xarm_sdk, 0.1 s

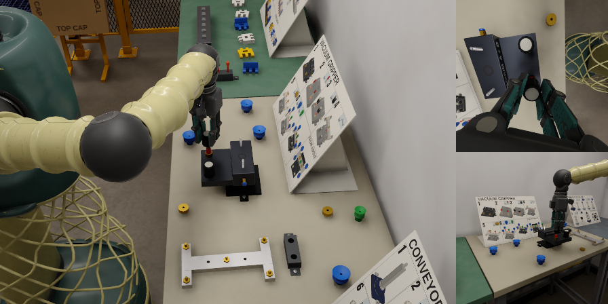R 566 -8 147, 0 0 -100, -95 31 0, 28. Camera 728 -1095 1017, -7 76 -65, 100 7 -3
arm.set_servo_cartesian([565.6, -8.5, 146.7, 179.9, 0.0, -107.9])
arm.set_gripper_position(210)

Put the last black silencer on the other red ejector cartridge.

arm.set_servo_cartesian([565.6, -7.4, 141.5, 179.9, 0.0, -107.9])
arm.set_gripper_position(0)
